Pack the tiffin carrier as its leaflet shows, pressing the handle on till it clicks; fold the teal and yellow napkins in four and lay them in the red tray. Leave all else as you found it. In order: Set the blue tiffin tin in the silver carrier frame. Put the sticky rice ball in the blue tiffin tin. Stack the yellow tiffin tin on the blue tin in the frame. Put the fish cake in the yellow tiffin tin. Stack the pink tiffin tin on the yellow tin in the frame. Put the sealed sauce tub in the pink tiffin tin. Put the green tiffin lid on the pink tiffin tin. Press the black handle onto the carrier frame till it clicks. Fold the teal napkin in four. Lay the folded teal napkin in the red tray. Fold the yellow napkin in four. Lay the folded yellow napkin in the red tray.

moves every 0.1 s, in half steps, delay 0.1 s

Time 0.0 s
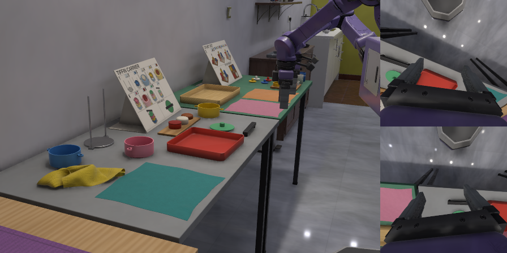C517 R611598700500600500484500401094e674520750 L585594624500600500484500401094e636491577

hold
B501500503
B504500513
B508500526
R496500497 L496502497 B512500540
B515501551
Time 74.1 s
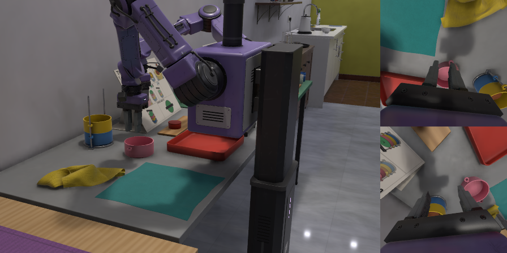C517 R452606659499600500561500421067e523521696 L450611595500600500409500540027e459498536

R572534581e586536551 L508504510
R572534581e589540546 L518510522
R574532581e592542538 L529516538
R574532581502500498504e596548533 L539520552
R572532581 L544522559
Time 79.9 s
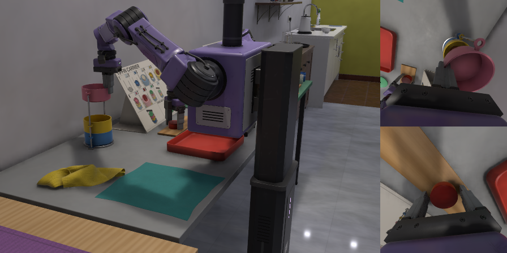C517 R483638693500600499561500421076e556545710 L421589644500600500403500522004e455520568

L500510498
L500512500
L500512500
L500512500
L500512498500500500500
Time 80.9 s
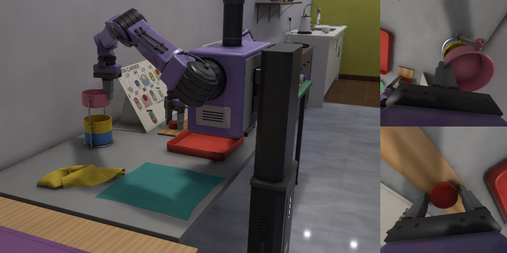C517 R483638693500600499561500421076e556545710 L421595644500600500402500521004e455521569

hold
hold
L500506500
L500516500
L500530500
L500538500
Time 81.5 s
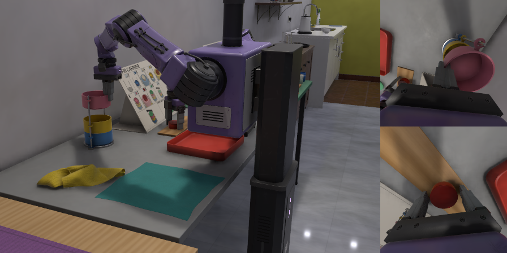C517 R483638693500600499561500421076e556545710 L421597644500600500402500521004e455522569

L500542498
L502542498
L502536498
L500526500
L500514500
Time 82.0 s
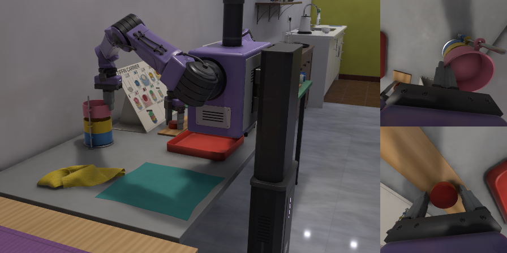C517 R483638693500600499561500421076e556545710 L421606643500600500402500521004e454525570

hold
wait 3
L500500500
L500502500
L500504500
L500506500
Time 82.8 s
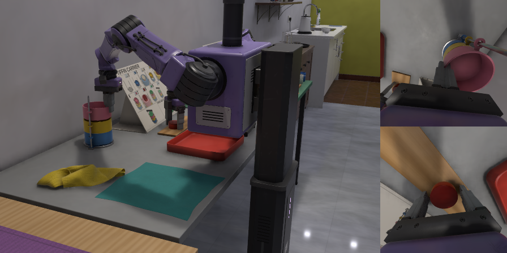C517 R483638693500600499561500421076e556545710 L421608644500600500402500521004e453526570

L500506500
L500506500
L500504500
L500506500
L500506500
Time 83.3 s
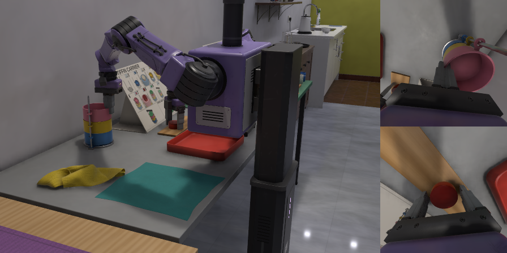C517 R483638693500600499561500421076e556545710 L421609644500600500402500521004e453527571

L500506500
L500506498
L500500500
hold
hold
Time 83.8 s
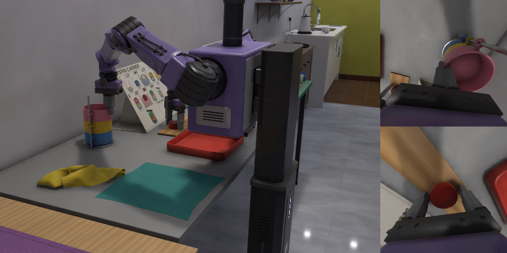C517 R483638693500600499561500421076e556545710 L421610644500600500402500521004e453527571

hold
hold
hold
L498500500500500500520
hold
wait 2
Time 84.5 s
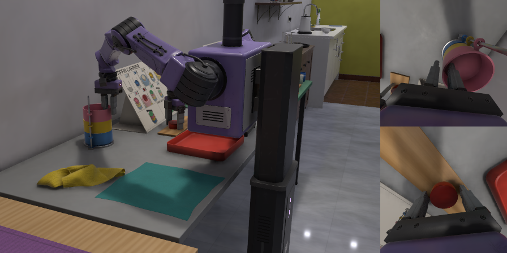C517 R483638693500600499561500421076e556545710 L421610644500600500402500521024e453528571

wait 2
L500486498
L500468498
L503444496
L508432491
L524442468
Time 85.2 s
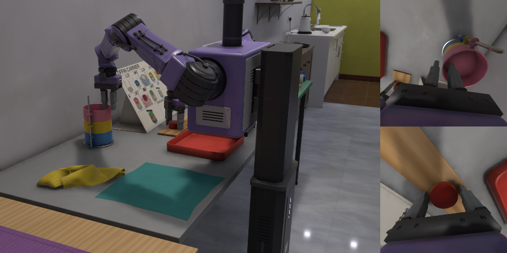C517 R483638693500600499561500421076e556545710 L421603643500600500402500521024e454525570

L544464441
L558486420
L564498409
L565508405498496498500
L563516406498492498504e517444432
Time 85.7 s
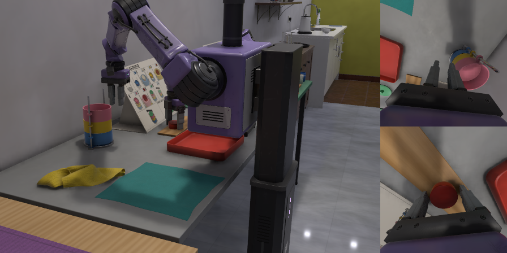C517 R483638693500600499561500421076e556545710 L432597629499600500402499521024e457509558

L559528407498484498500e518454440
L553538406500476498504e520462449
L546550407500468500500e523468464
L540556410498464500503e523474476
L535560415498460500500
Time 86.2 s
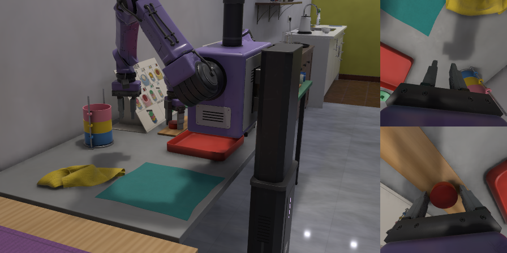C517 R483638693500600499561500421076e556545710 L446606606499600501400499501034e463496544

L532560419498458498504
L532560419500458498500
L530558420500460500500
L525550432500466500500
L520536449500476500500
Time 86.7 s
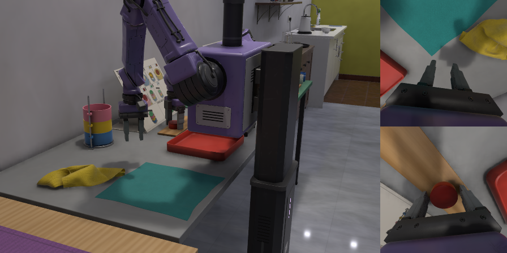C517 R483638693500600499561500421076e556545710 L452619589500600500404500472038e467494544

L512520472500486500500
L504508489498494500503
L500502498
hold
hold
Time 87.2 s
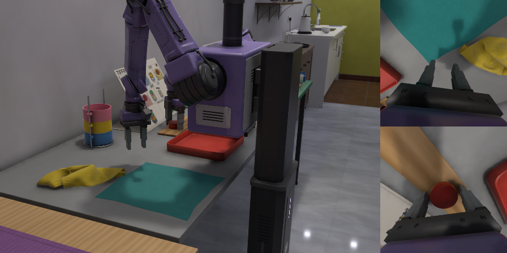C517 R483638693500600499561500421076e556545710 L454622584500600500407500464041e469494546

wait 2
R500500500500500500497
R500500500500500500496
hold
R500500500500500500497
hold
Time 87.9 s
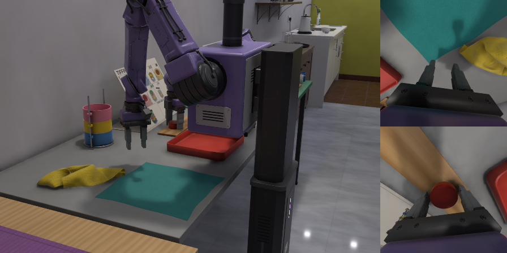C517 R483638693500600499561500421069e556545710 L454622584500600500407500464041e469494546

R500500500500500500497
hold
R500498500500500500497
hold
R500500498500500500497
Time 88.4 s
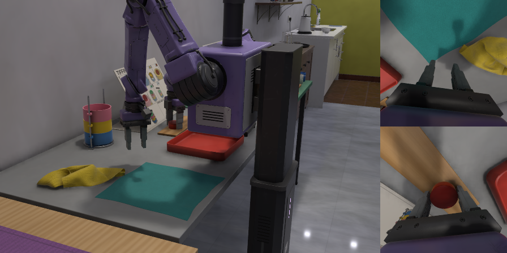C517 R483638693500600499561500421063e556545710 L454622584500600500407500464041e469494546

hold
R500500500500500500497
hold
hold
hold
R500500498500500500497
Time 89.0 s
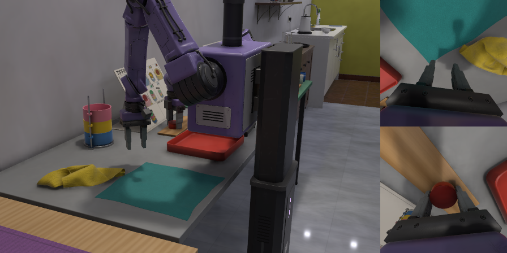C517 R483638693500600499561500421058e556545710 L454622584500600500407500464041e469494546

R500500498500500500496
R500500500500500500509
R500500500500500500509
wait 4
R500488500
R500476500
R500460500
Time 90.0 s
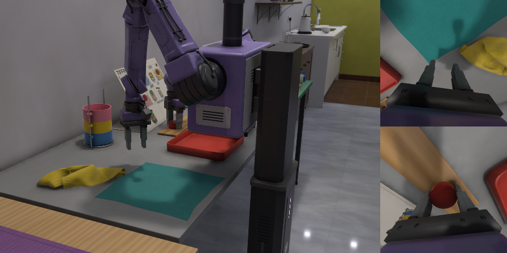C517 R483638693500600499561500421057e556545710 L454622584500600500407500464041e469494546

R498450498
R492442490
R483442481
R470446466
R460452454
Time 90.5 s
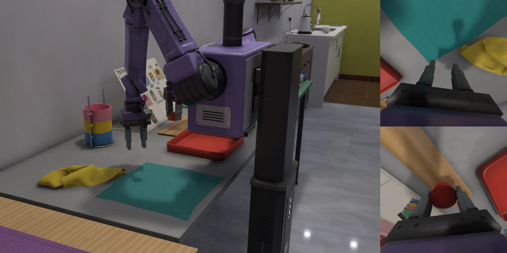C517 R481627692499600499561500421057e559543709 L454622584500600500407500464041e469494546

R449458445e436456492
R446462441
R447464439
R447464439
R444464440
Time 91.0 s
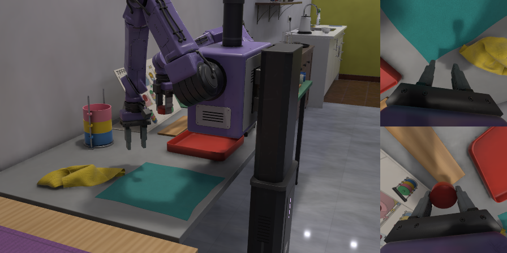C517 R471617680500600500561500421057e545533707 L454622584500600500407500464041e469494546

R444464440
R444464440e436470471
R445464438e439476470
R447464439
R446464441
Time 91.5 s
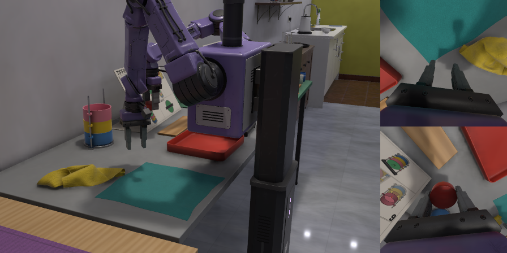C517 R458609666500600500561500421057e529524700 L454622584500600500407500464041e469494546

R446464441
R444464440
R439466446e443488456
R436470453e443496458
R432476462
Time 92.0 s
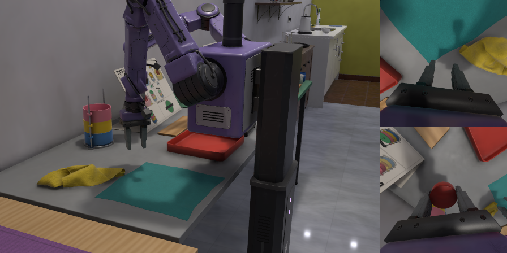C517 R444600651500600500561500421057e513519688 L454622584500600500407500464041e469494546

R428482472
R428488482
R427492490
R425496498
R426498502
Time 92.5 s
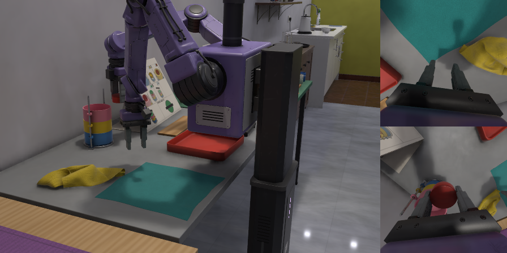C517 R429597646500600499561499421057e503520680 L454622584500600500407500464041e469494547

R426500504e452536462
R430502505
R436510504
R446520504
R467536504
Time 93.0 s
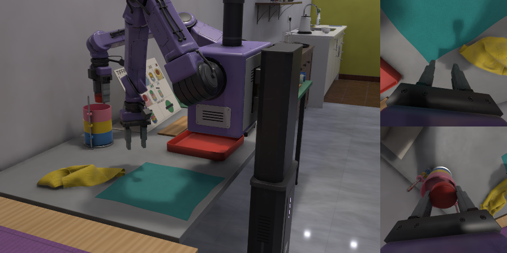C517 R411598646500600499561499421057e490530668 L454622584500600500407500464041e469494547

R485546503
R497552504
R500550502
R502542500
R500532500
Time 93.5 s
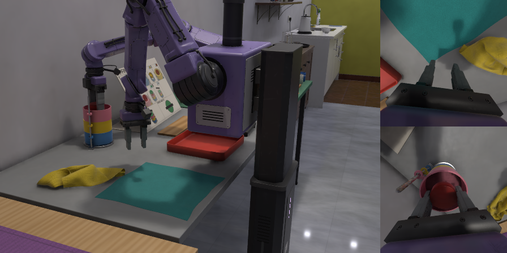C517 R408607646500600499561499421057e488535667 L454622584500600500407500464041e469494547

hold
hold
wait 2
R500500500
hold
R500502500
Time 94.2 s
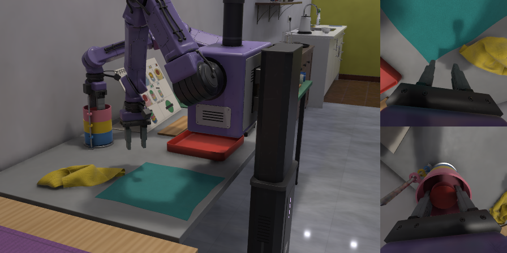C517 R408611646500600499561500421057e487536667 L454622584500600500407500464041e468494547

R500502500
R502504500
R502504500
R500506500
R500506502
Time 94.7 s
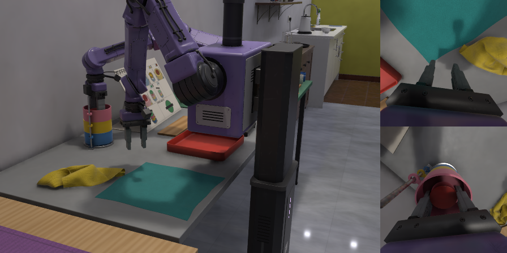C517 R408613646500600499561500421057e487537667 L454622584500600500407500464041e468494547

R500506500
R500504500
R500504500
R500504500
R500506500
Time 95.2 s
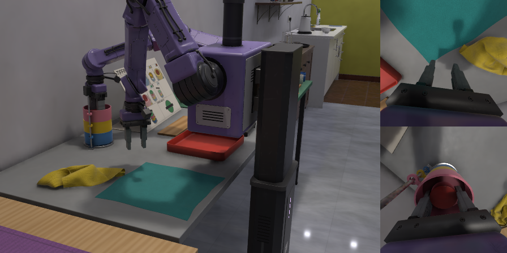C517 R408614647500600499561500421057e487537667 L454622584500600500407500464041e469494547

hold
R500500500
hold
hold
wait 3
R500500500500500500510
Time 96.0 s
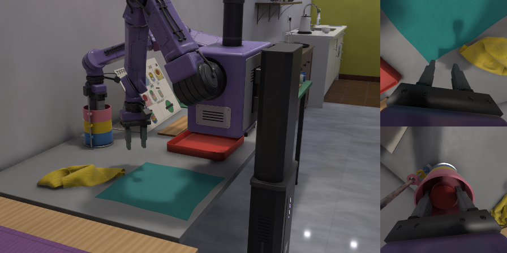C517 R408614647500600499561500421057e487537667 L454622584500600500407500464041e468494547

R502500500500500500507
hold
hold
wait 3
R500496500 L500498500
R500486500e500488498 L500486500e500488500
